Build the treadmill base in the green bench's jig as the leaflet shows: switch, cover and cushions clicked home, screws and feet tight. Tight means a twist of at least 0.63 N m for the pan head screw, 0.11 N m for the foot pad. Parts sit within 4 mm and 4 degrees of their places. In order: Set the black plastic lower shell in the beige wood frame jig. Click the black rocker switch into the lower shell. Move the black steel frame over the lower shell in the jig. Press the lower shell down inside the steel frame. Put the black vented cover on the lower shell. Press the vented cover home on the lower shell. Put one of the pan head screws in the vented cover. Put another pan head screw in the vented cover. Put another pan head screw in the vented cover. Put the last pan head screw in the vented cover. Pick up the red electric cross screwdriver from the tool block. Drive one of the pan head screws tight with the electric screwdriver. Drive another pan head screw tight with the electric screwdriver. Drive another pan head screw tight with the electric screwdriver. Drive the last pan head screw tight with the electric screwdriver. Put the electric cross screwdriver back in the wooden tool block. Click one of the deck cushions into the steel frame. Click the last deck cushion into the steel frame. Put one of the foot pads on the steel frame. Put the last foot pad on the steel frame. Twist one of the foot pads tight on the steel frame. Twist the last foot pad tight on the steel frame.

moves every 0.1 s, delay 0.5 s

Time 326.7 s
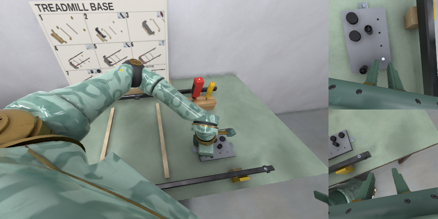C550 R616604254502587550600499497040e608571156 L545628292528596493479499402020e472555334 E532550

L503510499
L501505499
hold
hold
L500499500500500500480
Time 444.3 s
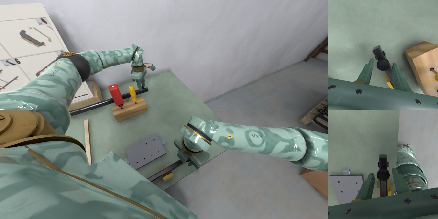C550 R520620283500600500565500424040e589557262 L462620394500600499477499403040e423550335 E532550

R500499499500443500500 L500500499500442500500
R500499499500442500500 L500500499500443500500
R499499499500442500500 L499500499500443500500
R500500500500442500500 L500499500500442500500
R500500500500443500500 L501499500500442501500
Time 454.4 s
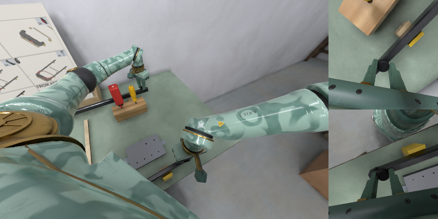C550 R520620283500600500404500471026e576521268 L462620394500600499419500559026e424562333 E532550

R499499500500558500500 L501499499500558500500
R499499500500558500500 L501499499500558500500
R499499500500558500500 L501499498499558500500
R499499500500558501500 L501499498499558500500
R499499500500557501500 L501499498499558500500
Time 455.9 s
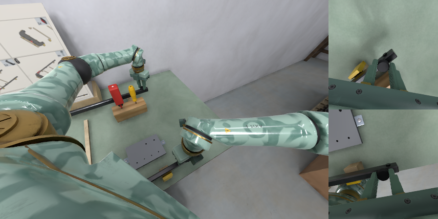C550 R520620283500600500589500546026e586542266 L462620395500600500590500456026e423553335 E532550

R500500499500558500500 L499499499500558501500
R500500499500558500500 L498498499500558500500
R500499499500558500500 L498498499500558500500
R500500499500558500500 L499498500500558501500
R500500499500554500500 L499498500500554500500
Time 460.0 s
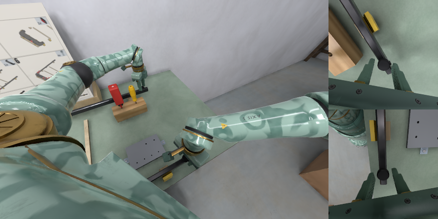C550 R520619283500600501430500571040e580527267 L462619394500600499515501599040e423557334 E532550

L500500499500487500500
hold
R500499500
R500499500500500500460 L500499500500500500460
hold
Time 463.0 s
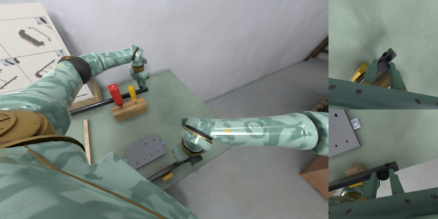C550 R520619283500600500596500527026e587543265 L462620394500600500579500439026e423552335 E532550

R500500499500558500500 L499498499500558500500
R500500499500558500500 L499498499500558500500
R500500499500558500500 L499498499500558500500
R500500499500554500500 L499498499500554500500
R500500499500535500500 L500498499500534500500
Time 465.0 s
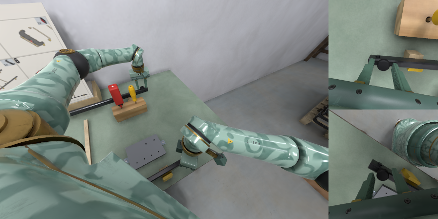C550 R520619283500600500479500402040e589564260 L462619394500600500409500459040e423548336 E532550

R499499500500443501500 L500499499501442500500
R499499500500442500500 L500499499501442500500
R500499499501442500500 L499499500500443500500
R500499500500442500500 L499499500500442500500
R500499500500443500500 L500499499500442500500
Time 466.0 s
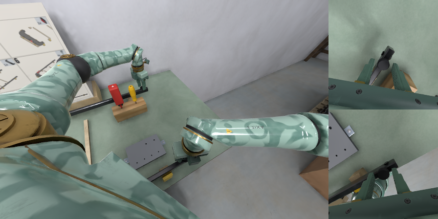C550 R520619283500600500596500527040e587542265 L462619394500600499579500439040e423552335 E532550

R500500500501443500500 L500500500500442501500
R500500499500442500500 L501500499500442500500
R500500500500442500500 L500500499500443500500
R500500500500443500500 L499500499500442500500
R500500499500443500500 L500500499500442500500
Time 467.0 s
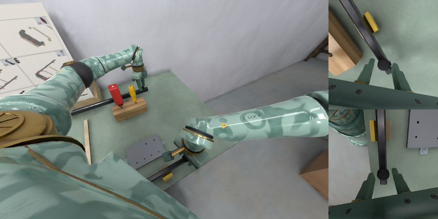C550 R520619283500600500430500571040e580526267 L462619394500600499515501599040e423557334 E532550

L500500499500487500500
hold
R500500500
R500500500500500500460 L500499500500500500460
hold
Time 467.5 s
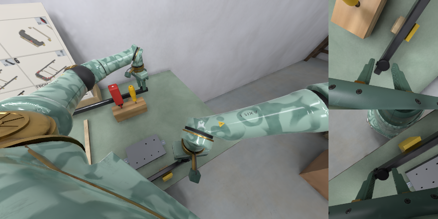C550 R520619283500600500403500477040e576521268 L462620394500600499423501564040e423560333 E532550

hold
hold
hold
hold
hold
hold
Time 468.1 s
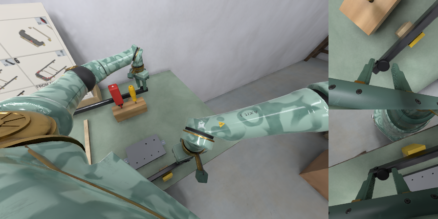C550 R520619283500600501406500466040e576521268 L462620394500600499416501555040e424560333 E532550

R499499499500504500500 L500499499500504500500
R499499499500523500500 L500499499500523500500
R500499499499544500500 L500499499500544500500
R500499499499555500500 L501499499500556500500
R499499499500558500500 L501499499500558500500
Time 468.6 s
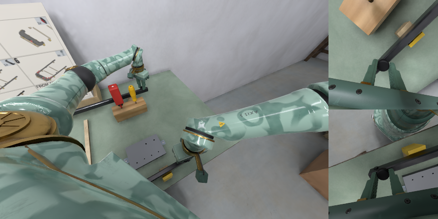C550 R520619283500600501406500466026e576521268 L462620394500600499416500555026e424560333 E532550

R499499499500558500500 L501499499500558500500
R499499500500558500500 L500499499500558500500
R499499500500558501500e508517499 L500499499500558499500
R499499500500558501500 L501499499500557499500
R499499500500557501500 L501499499500557500500
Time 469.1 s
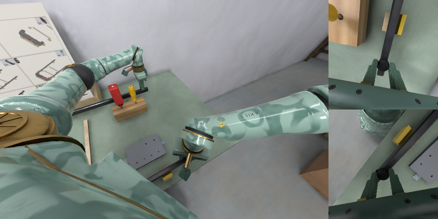C550 R520619283500600500404500527026e578523268 L462620394500600499464501593026e423559334 E532550

R499499500500557501500 L501499499500558500500
R499499500500558500500 L500499499500558500500
R499499500500558500500 L500499498500558500500
R499499500500558501500 L500498498500558500500
R499499500500558501500 L500498498499558500500
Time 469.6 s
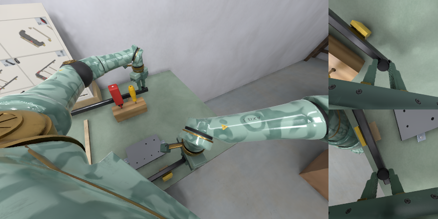C550 R520620283501600500475500597026e581530267 L462620395500600500562500578026e423556334 E532550

R499499500500558500500 L500498498499558500500
R499500500500558500500 L500499498500558500500
R500500500500558501500 L499499499500558500500
R500499500500558500500 L499498499500558500500
R500499500500558500500 L499498499500557500500
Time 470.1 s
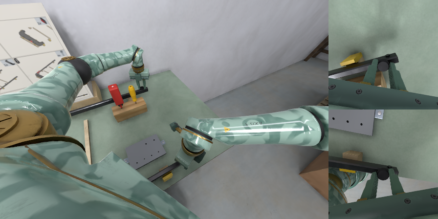C550 R520620283500600500571500571026e585537266 L462620394500600500599500486026e423553335 E532550

R500500500500558500500 L499498499500557500500
R500500500500558500500 L499499499500558501500
R500500500500557500500 L499498499500558501500
R500500499500557500500 L499498499500558500500
R500500499500558500500 L499498499500558500500
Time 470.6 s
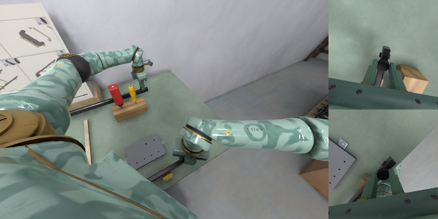C550 R520620283500600500597500475026e588547265 L462620394500600500538500407026e423551335 E532550

R500500499500558500500 L499498499500558501500
R500499499500554500500 L499498500500554500500
R501500499500535500500 L500498500500535500500
hold
hold
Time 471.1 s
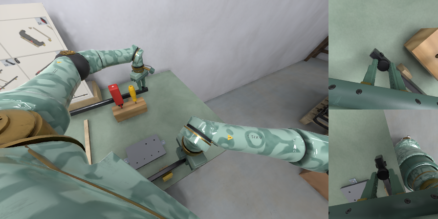C550 R520620283500600500528501404026e589557262 L462620394500600499439500420026e423549335 E532550

hold
R500499499500500500514 L500498500500500500514
hold
R500500499500499500500
R500500499
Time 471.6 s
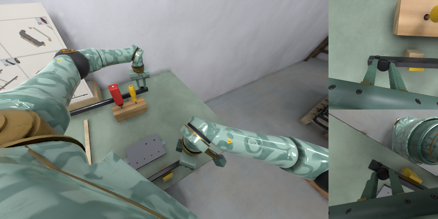C550 R520620283500600501466500406026e589565259 L462620394500600499404500470026e424548336 E532550

R500500499500487500500 L499499499500488501500
R500499500500465500500 L500499499500466501500
R500499500500449500500 L500499499501449500500
R500498500501443500500 L500499499501443500500
R499498499501442500500 L499499499500442500500
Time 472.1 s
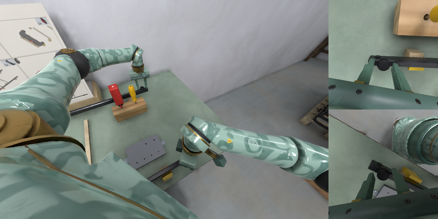C550 R520620283500600500466500406040e589565259 L462620394500600499404500470040e424548336 E532550

R499498499500442500500 L500499500500442500500
R500499500500443500500 L500499500500442500500
R500499500500443500500 L500499499500442500500
R500499499500442500500 L500499499500442500500
R500499500500442500500 L500499500501442500500
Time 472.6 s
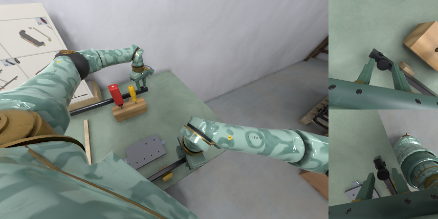C550 R520619283500600501538501407040e589558262 L462620394500600499448499415040e423549336 E532550

R500499500500442501500 L500499499501442500500
R500499500500443500500 L500500499500443500500
R500499499500443500500 L500499500500443500500
R500499499500442500500 L500499500500442500500
R500499500500442501500 L500499499500442500500e499508498
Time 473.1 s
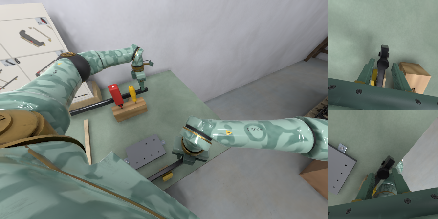C550 R520619283500600500599500486040e588547265 L462619394500600499548499412040e423551335 E532550

R500499500500442501500 L500499499500442500500
R500499500500443500500 L500500499500442501500
R500500499501443500500 L500500500500442501500
R499500499501443500500 L500500499500443500500
R500500499500442500500 L500501499500443500500
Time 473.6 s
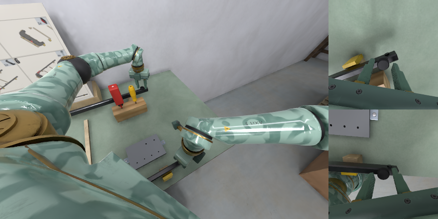C550 R520619283500600500562500578040e585537266 L462619394500600499600500497040e423553335 E532550

R500499500500442500500 L499500499500442500500
R500500500500442500500 L500500499500442500500
R500500500500442500500 L500500500500442500500
R500500500500442500500 L500500499500442500500
R500499500500443500500 L500500499500443500500
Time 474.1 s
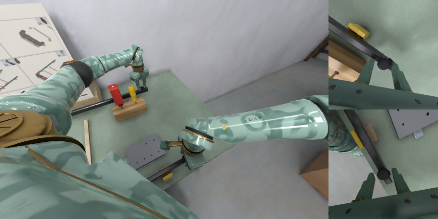C550 R520619283500600501465499594040e582530267 L462620394500600499554501584040e423556334 E532550

R500500499501443500500 L500500500500443501500
R500500499501455500500 L500500500500455500500
R500500500500476500500 L500500499500476500500
hold
hold
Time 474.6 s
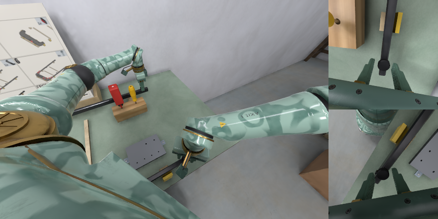C550 R520620283500600500401500516040e578524268 L462620394500600500454501589040e423559334 E532550

L501499500
hold
hold
R499499499500500500460 L499499499500500500460
hold
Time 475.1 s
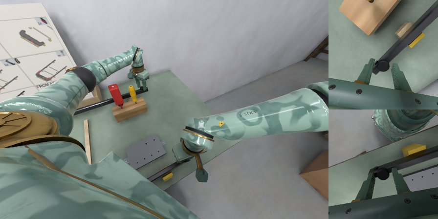C550 R520620283500600500406500465040e576521268 L462620394500600499416500554040e424561333 E532550

hold
hold
R500500500500512500500 L501499500500513500500
R500500500500535500500 L501499500500535500500
R500500500500551500500 L501499500500551500500
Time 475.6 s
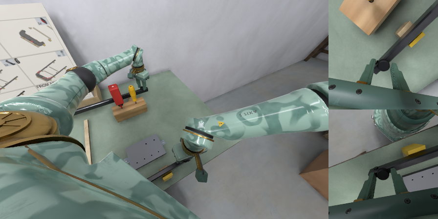C550 R520620283500600500406500466026e576521268 L462620394500600499416500555027e424561333 E532550

R500500500500557500500 L500499499500557500500
R499500499500558500500 L501499499500558499500
R499500499500558500500 L501499499500558500500
R499500499499558500500 L501499499500558500500
R499500500499558500500e509516499 L501499499500558500500
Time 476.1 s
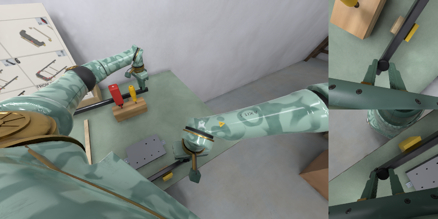C550 R520620283500600500400500497026e577522268 L462620394500600499437500578026e424560334 E532550

R499500500500558500500 L501499499499558499500
R499500500500558500500 L501499499499558499500
R499500500500558501500 L501499498500558500500
R499500500500557501500 L501499498500558500500
R499500500500558501500 L501498498499558500500
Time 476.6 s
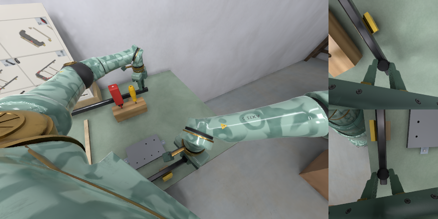C550 R520620283500600501438500578026e580527267 L462620394499600500525500597026e423557334 E532550

R499500500500558501500 L501498498499558500500
R499500500500558501500 L500498498499558500500
R500500500500558501500 L500498498500558500500
R500500500500558501500 L500498498500558500500
R500500500500558500500 L500498498499558500500
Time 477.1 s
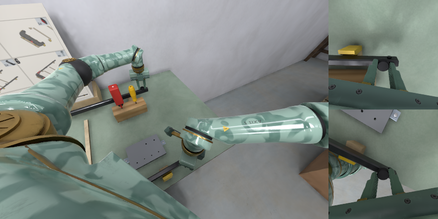C550 R520620283501600500545500589026e584535267 L462620395500600500598500517026e423555335 E532550

R500500500500558500500 L499498498499558501500
R500500500500558501500 L499498499500558500500
R500500500500558500500 L499498499500558500500
R500500500500557500500 L499498499500558500500
R500500500500558500500 L499498499500558501500
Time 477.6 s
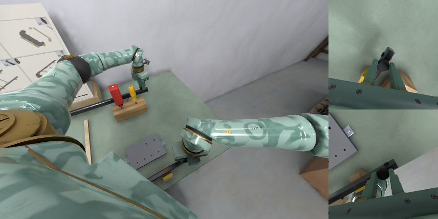C550 R520620283500600500600500506026e587544265 L462620395500600500565500424026e423552335 E532550

R500500499500559500500 L499498499500559501500
R500500499500559500500 L500498499500559500500
R500500499500559500500 L500498499500559500500
R500500499500547500500 L500498499500547500500
R499500499500524500500 L500499500500525500500
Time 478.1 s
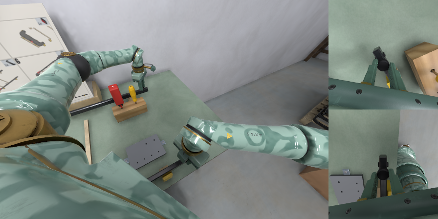C550 R520620283500600500557500418026e589554263 L462620394500600499468500405026e423550335 E532550

R499500499500508500500
hold
hold
R500500499500500500519 L500499499500502500519
hold
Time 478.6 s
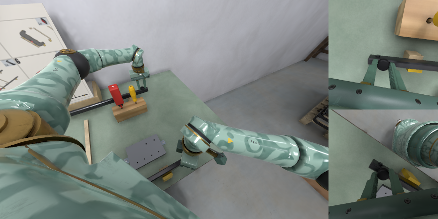C550 R520620283500600501469500405026e589564260 L462620394500600500405500467027e423548336 E532550

L500499499500501500500
hold
hold
hold
R500487500 L500487500
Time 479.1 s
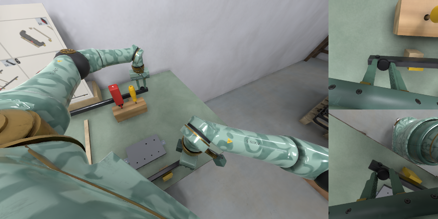C550 R520620283500600500467500406043e589565260 L462620394500600499405500470043e424548336 E532550

R500473500 L500473500
R499458500 L500457500
R499451499 L499450499
R500453499 L499453500
R500463499 L500463500
R500479499 L500479500
hold
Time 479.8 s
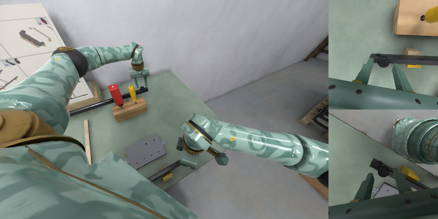C550 R520617283500600501467500406045e589562260 L462617394500600499404500470045e423546336 E532550

hold
hold
hold
hold
hold
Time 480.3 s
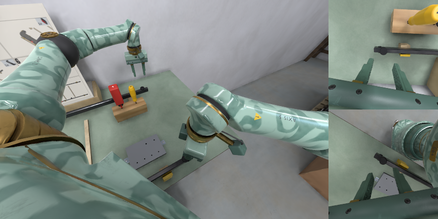C550 R520595283500600501467501406045e589550263 L462595395500600500404500470045e421537335 E532550

hold
hold
hold
hold
hold
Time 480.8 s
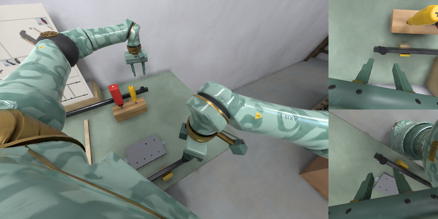C550 R520595283500600500467500406045e589550263 L462595395500600499404500470045e421537335 E532550

hold
hold
hold
hold
hold
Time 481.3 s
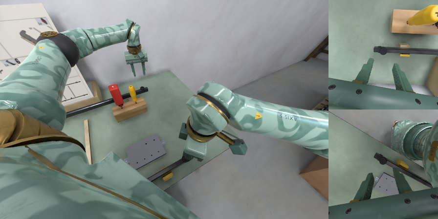C550 R520595283500600500467500406045e589550263 L462595395500600499404500470045e421537335 E532550

done
